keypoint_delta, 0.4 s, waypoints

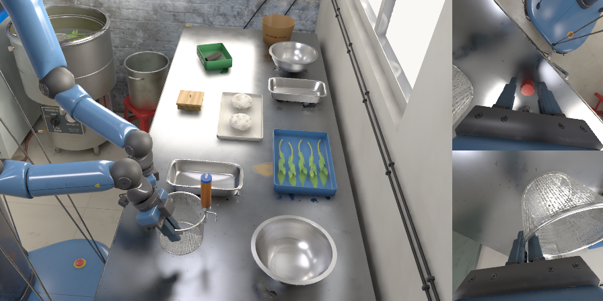R -96 901 737, 49 87 -7, 23 -5 97, 10. L -207 980 926, 0 100 0, -52 0 86, 44. Base. Camera 1796, 3 64 77, 100 -4 0

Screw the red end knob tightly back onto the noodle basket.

R501501501501499507496500488 L501500500520499467480499533 B500500500
